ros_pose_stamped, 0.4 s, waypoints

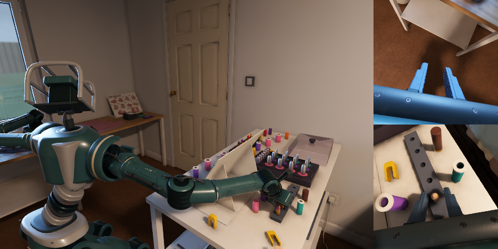R 354 -812 41, 58 -26 -77, -40 -91 1, 33. L 145 649 139, -2 50 -86, 100 4 0, 33. Base. Camera -435 -835 603, 83 48 -30, 49 -87 -3
right_pose: {position: {x: 0.3541, y: -0.8123, z: 0.0406}, orientation: {x: 0.920, y: -0.193, z: 0.332, w: 0.073}}
right_gripper: {position: 0.0326}
left_pose: {position: {x: 0.1447, y: 0.6489, z: 0.1391}, orientation: {x: -0.668, y: -0.697, z: -0.182, w: 0.188}}
left_gripper: {position: 0.0326}
base: {forward: 0.0000, left: 0.0000, turn_left: 0.000}

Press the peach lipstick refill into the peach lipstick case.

right_pose: {position: {x: 0.3541, y: -0.8123, z: 0.0408}, orientation: {x: 0.920, y: -0.194, z: 0.332, w: 0.073}}
right_gripper: {position: 0.0066}
